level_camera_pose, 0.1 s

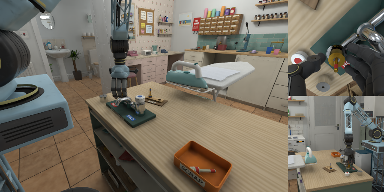R -135 308 748, 0 100 0, -11 0 -99, 48, tips 0 -37 176, 30 34 178, 0 35 178, -30 34 178. Camera 386, 0 40 92, 100 1 0
R466577437500600500489500401048t500500500i500500500m500500500r500500500

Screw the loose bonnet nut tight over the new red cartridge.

R466577437500600500490500400042t500504500i500497500m500496500r500497500
